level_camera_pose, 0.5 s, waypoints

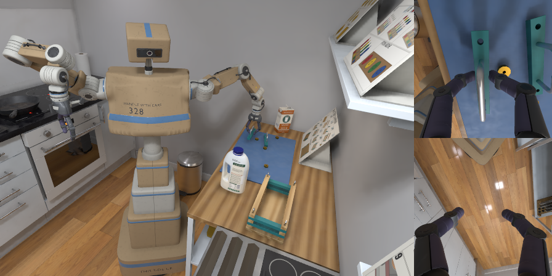R -526 505 844, 0 100 -1, 73 0 -69, 62, tips 0 -40 146, 0 39 147. L 379 783 1481, 0 100 0, 91 0 -41, 15, tips 0 15 145, 0 -16 146. Base. Camera 837, 4 50 87, 100 -7 0
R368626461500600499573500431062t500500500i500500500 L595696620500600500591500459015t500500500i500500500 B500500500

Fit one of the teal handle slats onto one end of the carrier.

R369626461500600499573500431062 L597678589500600500600500496000t500469481i500545469
